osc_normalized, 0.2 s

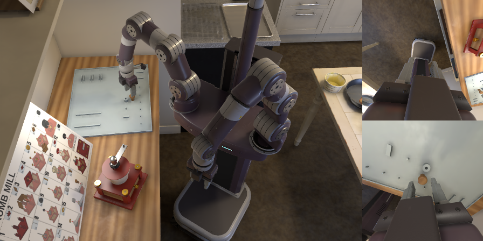R 6 -555 81, 0 -1 -100, -29 -96 1, 44. L 345 59 255, 0 0 -100, 0 -100 0, 46. Base. Camera 847 290 1292, -53 -33 -78, -54 84 0

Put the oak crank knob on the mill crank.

[-0.007, 0.005, -0.053, 0.000, 0.000, 0.000, 0.06, 0.000, 0.000, 0.000, 0.000, 0.000, 0.000, 0.03, 0.000, 0.000, 0.000]
